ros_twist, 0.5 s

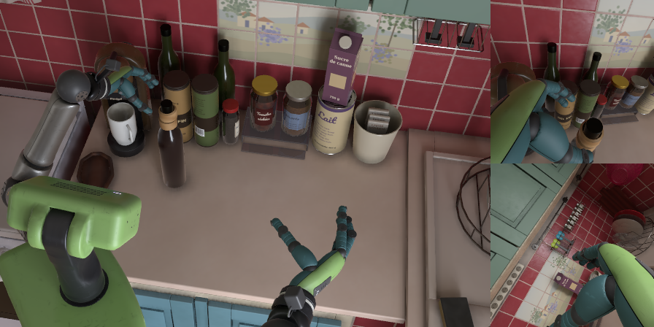R 422 -117 571, 32 95 6, 95 -32 -5, 96, tips 15 -12 123, 21 106 124, 4 106 125, -13 107 122, -28 104 102. L 401 502 336, 57 -37 -74, -54 -84 0, 78, tips 15 0 125, 24 -93 125, 6 -93 125, -10 -40 65, -22 -41 58. Camera -9 -577 1495, 34 52 -78, 85 -52 2

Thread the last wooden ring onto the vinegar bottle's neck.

right_twist: {linear: {x: 0.000, y: 0.000, z: 0.000}, angular: {x: 0.00, y: 0.00, z: 0.00}}
right_gripper: {position: 0.096}
right_thumb: {thumb_x: 0.000, thumb_y: 0.000, thumb_z: 0.000}
right_index: {index_x: 0.000, index_y: 0.000, index_z: 0.000}
right_middle: {middle_x: 0.000, middle_y: 0.000, middle_z: 0.000}
right_ring: {ring_x: 0.000, ring_y: 0.000, ring_z: 0.000}
right_little: {little_x: 0.000, little_y: 0.000, little_z: 0.000}
left_twist: {linear: {x: -0.102, y: 0.065, z: 0.136}, angular: {x: 0.00, y: 0.00, z: 0.00}}
left_gripper: {position: 0.078}
left_thumb: {thumb_x: 0.000, thumb_y: 0.000, thumb_z: 0.000}
left_index: {index_x: 0.000, index_y: 0.000, index_z: 0.000}
left_middle: {middle_x: 0.000, middle_y: 0.000, middle_z: 0.000}
left_ring: {ring_x: 0.000, ring_y: 0.000, ring_z: 0.000}
left_little: {little_x: 0.001, little_y: 0.002, little_z: 0.002}
